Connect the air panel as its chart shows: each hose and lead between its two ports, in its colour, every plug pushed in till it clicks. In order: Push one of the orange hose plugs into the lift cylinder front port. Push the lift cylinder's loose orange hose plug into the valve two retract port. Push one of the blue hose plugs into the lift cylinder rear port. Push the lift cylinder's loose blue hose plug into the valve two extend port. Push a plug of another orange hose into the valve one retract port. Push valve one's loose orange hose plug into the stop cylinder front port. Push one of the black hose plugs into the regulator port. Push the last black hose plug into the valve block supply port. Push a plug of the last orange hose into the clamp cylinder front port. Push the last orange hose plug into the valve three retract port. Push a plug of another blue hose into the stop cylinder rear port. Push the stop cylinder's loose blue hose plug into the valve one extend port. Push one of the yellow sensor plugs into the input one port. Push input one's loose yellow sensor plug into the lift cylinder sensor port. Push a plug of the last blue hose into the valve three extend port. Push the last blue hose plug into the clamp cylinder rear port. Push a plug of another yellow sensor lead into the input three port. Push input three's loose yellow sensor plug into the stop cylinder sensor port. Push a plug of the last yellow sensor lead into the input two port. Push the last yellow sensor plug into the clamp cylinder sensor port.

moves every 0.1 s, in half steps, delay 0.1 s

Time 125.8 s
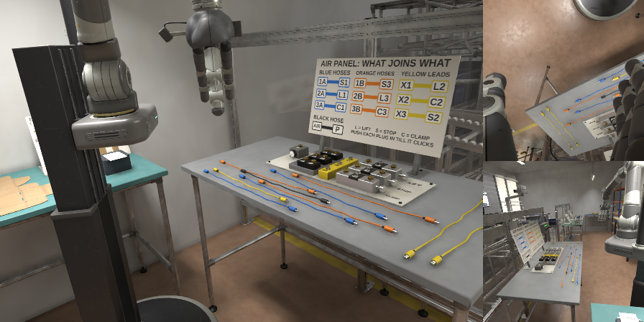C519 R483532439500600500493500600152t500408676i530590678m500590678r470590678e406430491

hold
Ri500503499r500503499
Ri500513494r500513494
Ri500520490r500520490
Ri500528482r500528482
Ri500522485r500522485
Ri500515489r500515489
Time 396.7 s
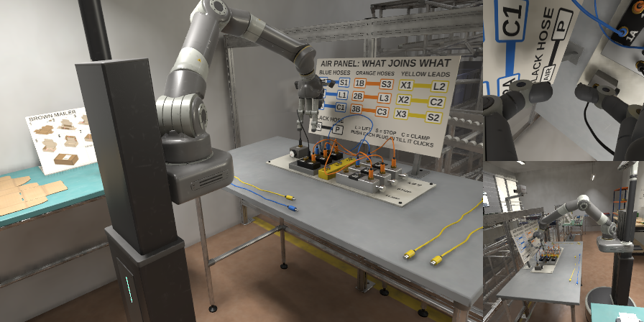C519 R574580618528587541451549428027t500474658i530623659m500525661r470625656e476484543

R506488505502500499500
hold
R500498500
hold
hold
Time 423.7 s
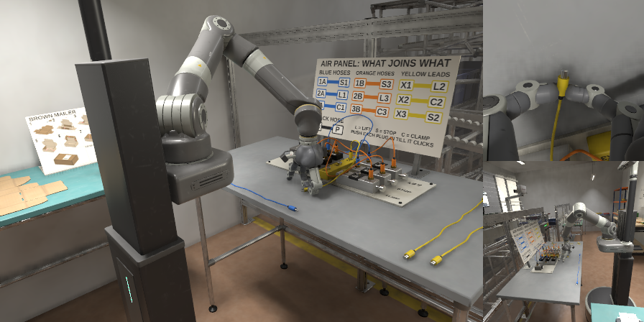C519 R548634532499600502479498598006t500482656i530619662m500511658r470619662e479498553

Ri500492506m500474483r500492506
Rt500517490i500492505r500492505
R500498497i500492505m500473482r500492505
R500484497499498498500i500492505r500492505
R502468499499494498500i500492505r500492505
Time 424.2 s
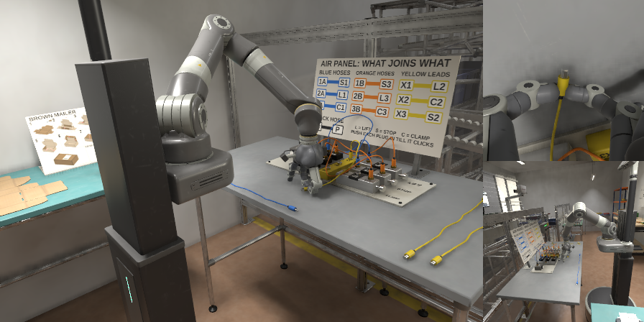C519 R548633532499600503479497598005t500483657i530611667m500511659r470611667e479497552

R500448500499480498500i500492505r500492505
R500434500500464497500i500492505r500492505e467462482
R502430499502452496500i500491504r500491504
R503434498502444496500
R505438496502440496500i500495502r500496502
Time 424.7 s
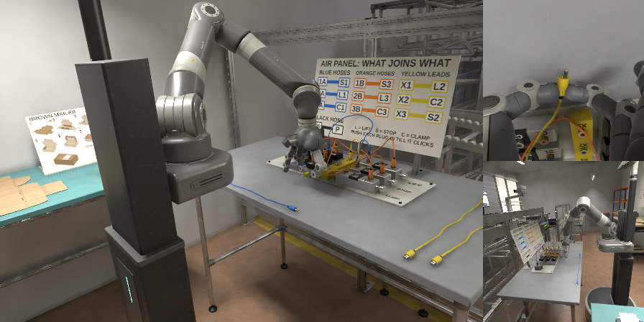C519 R548617532502600504450498586005t500483657i530598675m500511659r470598675e472488548

R505438496502438496500r500498501
R505436496504440495500
R503436498505440496500
R505436496505440496500
R508438497505440496500
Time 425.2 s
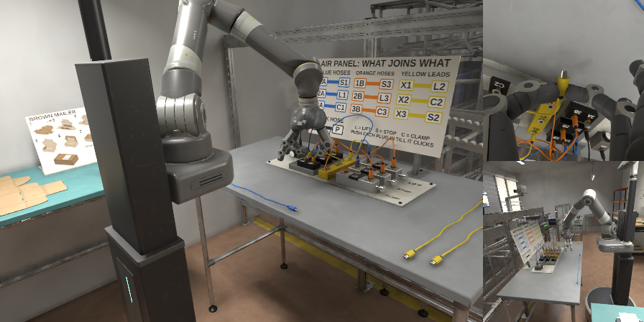C519 R549599531502600509410498543005t500483657i530595676m500511659r470595676e467475536

R506440495504440499500
R512446493506440501500
R526462485506440501500
R539480476506440501500
R547492470506440501500
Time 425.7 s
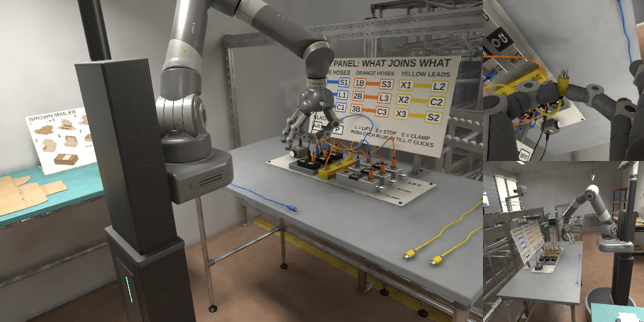C519 R554585528497599514401499485005t500483657i530595676m500511659r470595676e470466524

R554498465507442502500
R555500464507442502500
R557500465507440502500
R555500467507440502500
R555502467505440504500e569536499
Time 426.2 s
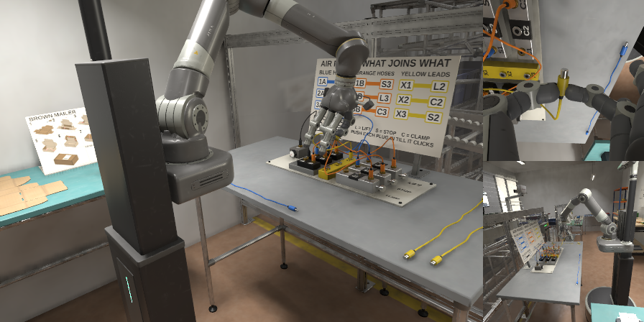C519 R568584518485598514426499433005t500483657i530595676m500511659r470595676e489470521

R553504468502440503500
R548510471502440503500
R538524477504440505500
R525540484504440505500
R517554492501440504500
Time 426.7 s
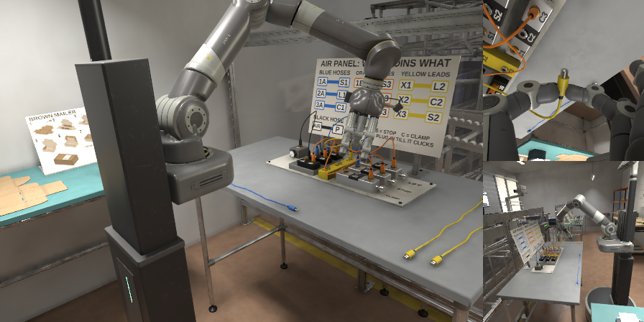C519 R581588510474597506476499403005t500483657i530595676m500511659r470595676e507481520

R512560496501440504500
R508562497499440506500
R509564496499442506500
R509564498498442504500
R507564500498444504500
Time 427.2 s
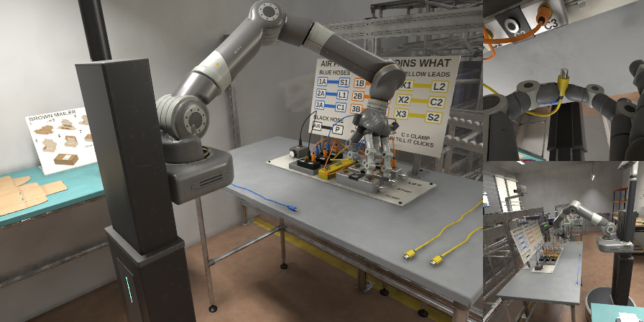C519 R584605508470595490533500406005t500483657i530595676m500511659r470595676e517493524

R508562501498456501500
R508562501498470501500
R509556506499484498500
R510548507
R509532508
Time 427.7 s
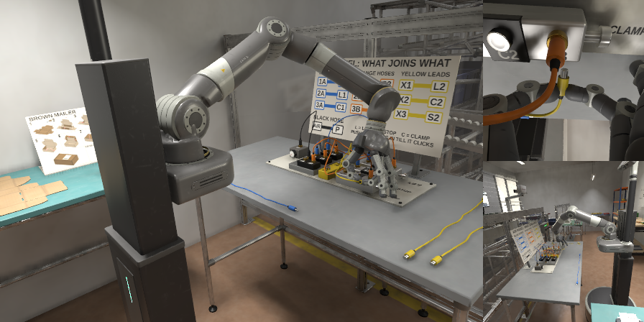C519 R587622509473594479561500421005t500483657i530595676m500511659r470595676e521504529

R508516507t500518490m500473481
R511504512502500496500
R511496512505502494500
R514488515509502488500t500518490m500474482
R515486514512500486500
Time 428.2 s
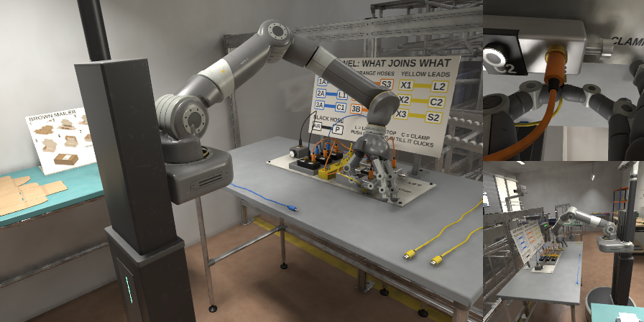C519 R588624510475595481561500420000t500486656i530595676m500507658r470595676e522507529

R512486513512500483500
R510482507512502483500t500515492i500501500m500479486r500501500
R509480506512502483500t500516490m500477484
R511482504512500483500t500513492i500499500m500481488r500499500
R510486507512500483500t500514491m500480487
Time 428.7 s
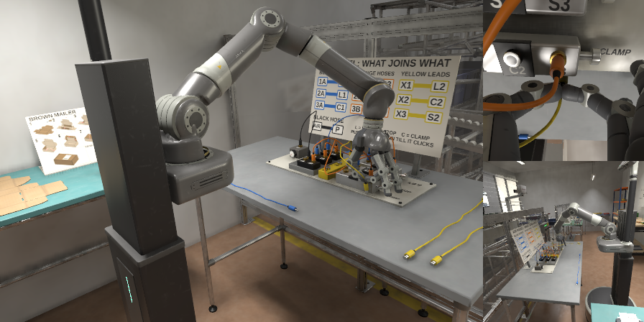C519 R592620513490599492560500420000t500487658i530596676m500506659r470596676e517498528

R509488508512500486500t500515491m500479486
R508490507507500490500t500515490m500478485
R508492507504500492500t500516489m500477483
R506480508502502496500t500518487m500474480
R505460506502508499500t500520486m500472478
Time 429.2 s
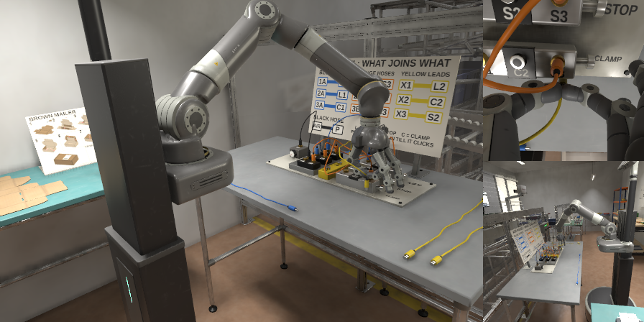C519 R593617514500600499561500420000t500487659i530594676m500506660r470594676e514491525

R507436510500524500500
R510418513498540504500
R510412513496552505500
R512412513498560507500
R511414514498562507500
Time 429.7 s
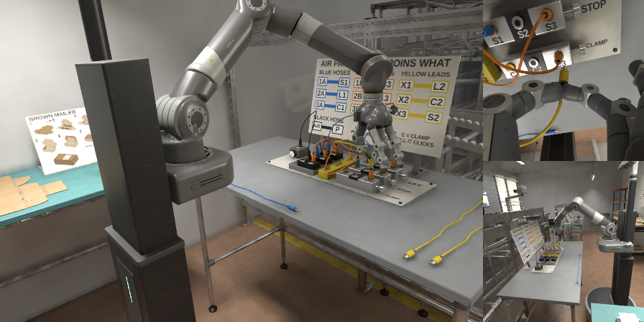C519 R595598517498600499531499405000t500488659i530594676m500506659r470594676e509486525

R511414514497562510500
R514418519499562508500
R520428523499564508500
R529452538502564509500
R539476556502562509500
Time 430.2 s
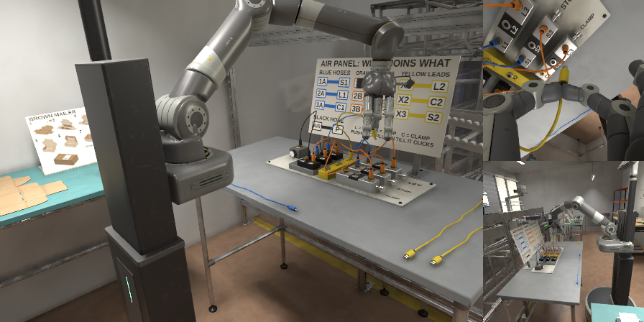C519 R600576523491600501471499404000t500488659i530594676m500506659r470594676e509484523

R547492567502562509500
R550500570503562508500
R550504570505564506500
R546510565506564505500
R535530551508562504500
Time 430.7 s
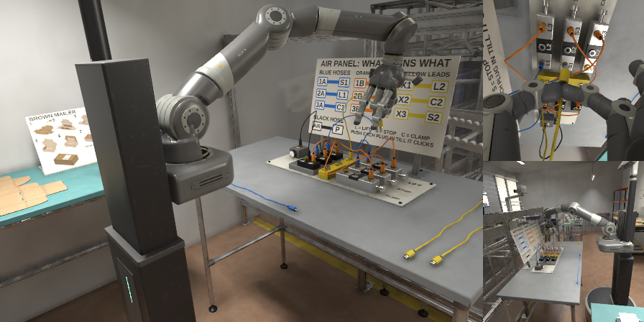C519 R612575541488599510422497438000t500488659i530594676m500506659r470594676e522497521

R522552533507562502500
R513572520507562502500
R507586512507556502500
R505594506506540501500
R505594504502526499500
